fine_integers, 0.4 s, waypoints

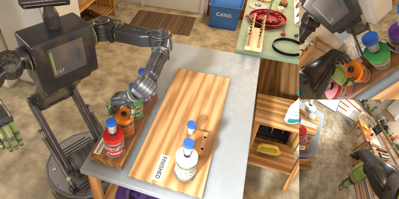R 357 -351 281, 0 0 -100, 100 0 0, 96, tips 15 -12 123, 21 106 124, 4 106 125, -13 107 122, -28 104 102. L 404 53 147, -3 -1 -100, 92 39 -3, 56, tips 9 -10 124, 23 -80 125, 5 -82 124, -12 -83 122, -28 -85 109. Base. Camera 1111 -415 991, -56 48 -68, 66 76 0
35652,-35078,28137,-22201,-22217,-19,9600,1493,-1203,12306,2111,10564,12424,394,10632,12533,-1255,10668,12163,-2815,10435,10223,40387,5326,14734,-17314,-26001,424,5605,872,-1018,12351,2311,-8044,12483,461,-8203,12420,-1201,-8293,12184,-2770,-8480,10929,0,0,0

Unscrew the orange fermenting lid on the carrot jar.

35971,-35300,28004,-22181,-22185,-3,9600,1492,-1200,12307,2113,10562,12425,393,10631,12533,-1256,10666,12164,-2816,10434,10224,40787,5244,14649,-20250,-23715,334,5429,1772,-1318,12451,2096,-8222,12568,333,-8329,12555,-1204,-8276,12183,-2769,-8461,10950,2,-11,-4
